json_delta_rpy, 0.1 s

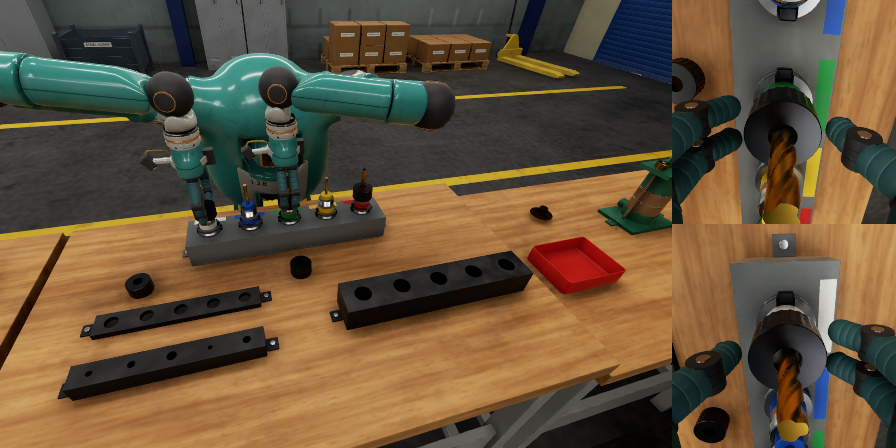R 354 -172 126, -1 1 -100, -100 -2 1, 54, tips 0 -36 145, 12 35 146, -12 35 147. L 351 8 128, 0 0 -100, -100 0 0, 53, tips 0 36 145, 12 -35 147, -12 -35 147. Base. Camera 969 -61 549, -74 22 -63, 26 96 3

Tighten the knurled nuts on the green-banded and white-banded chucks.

{"right": {"position": {"x": -0.3, "y": 0.8, "z": 0.1}, "rotation": {"roll": 0.3, "pitch": 0.0, "yaw": 11.7}}, "left": {"position": {"x": 0.4, "y": 0.0, "z": 0.2}, "rotation": {"roll": 0.0, "pitch": -0.1, "yaw": 11.3}, "grip": 0.43}}
